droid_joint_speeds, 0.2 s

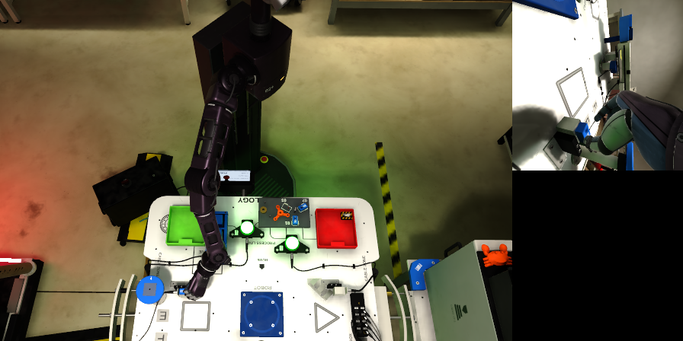R joints 56 59 -122 48 -140 43 -100, 341 -650 76, -46 -45 -77, 70 -71 0, 16, tips 13 19 104, 13 59 105, 5 36 62, -9 34 55, -18 33 50. Torso joints 880. Base. Camera 691 -686 1523, -31 33 -89, 72 70 0

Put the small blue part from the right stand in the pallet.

[-0.25, -0.15, 0.02, -0.41, 0.13, -0.26, -0.02, 0.80, 0.000, 0.000, 0.000, 0.000, 0.000, 0.000, 0.000, 0.000, 0.000, 0.000, 0.000, 0.000, 0.000, 0.000, 0.000, 0.000, 0.000, 0.000, 0.00]
